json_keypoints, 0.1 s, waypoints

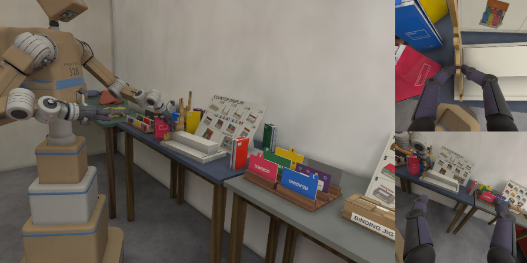R 303 -308 262, 81 55 -19, 58 -74 35, 126, tips 0 -74 146, 0 74 147. L 541 187 84, 48 40 -78, 60 -80 -4, 0, tips 0 5 144, 0 -10 146. Base. Camera 458 -1351 506, 14 95 -28, 99 -13 5
{"right": {"points": [205.5, -373.8, 285.5, 261.1, -254.4, 236.7, 345.5, -362.0, 287.9], "thumb": [0.0, -74.4, 146.1], "index": [0.0, 73.6, 146.7]}, "left": {"points": [482.8, 138.3, 176.9, 546.6, 178.8, 83.2, 534.6, 194.7, 83.9], "thumb": [0.0, 5.2, 144.5], "index": [0.0, -9.9, 145.5]}, "base": [0.0, 0.0, 0.000]}

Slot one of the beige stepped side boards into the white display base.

{"right": {"points": [208.6, -373.0, 285.2, 264.1, -253.6, 236.2, 348.6, -361.2, 287.5]}, "left": {"points": [486.3, 137.9, 175.1, 549.9, 178.8, 81.4, 537.8, 194.7, 82.2], "thumb": [0.0, -26.2, 122.7], "index": [0.0, 34.6, 111.7]}, "base": [-0.3, -0.7, 0.001]}
